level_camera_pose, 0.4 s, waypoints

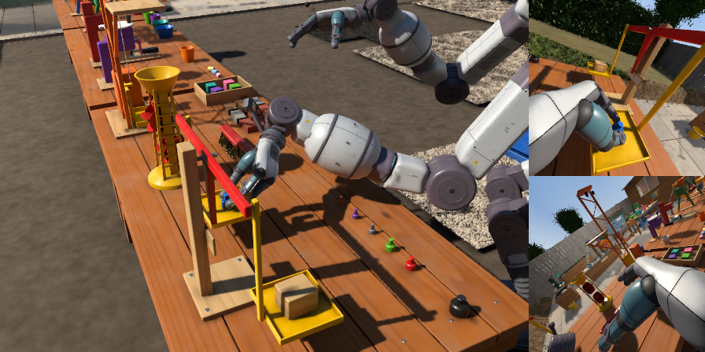R 133 368 1417, -50 42 -76, -83 2 56, 119, tips 21 -14 152, 30 130 154, 6 130 155. L -100 595 928, -73 61 -32, -40 0 92, 11, tips 22 -35 153, 24 -76 155, 9 -55 79. Camera 694, -2 50 86, 100 3 0
R533592604450542424417502556119t500500500i500500500m500500500 L475649482427561468460500592011t500500500i500500500m500500500

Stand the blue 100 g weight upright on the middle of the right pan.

Lt500501500i500499500
